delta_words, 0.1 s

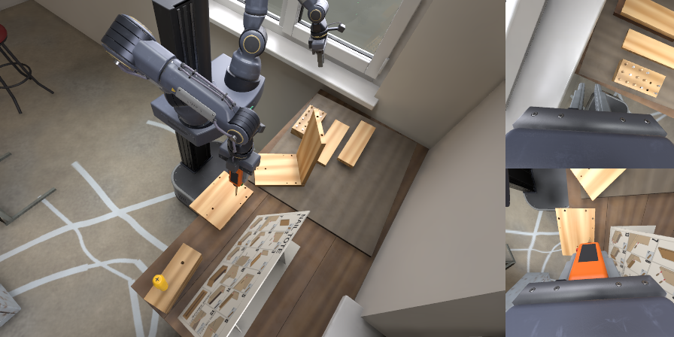R 21 728 438, 0 100 -1, 85 0 -53, 42. L 375 755 1055, 33 94 -10, -30 0 -95, 18. Base. Camera 970, 8 84 53, 100 -9 0

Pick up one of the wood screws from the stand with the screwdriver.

R right 35 up 2 away 51 tipaway 1 cw 1 close 10 L right 0 tipaway 0 B500500500
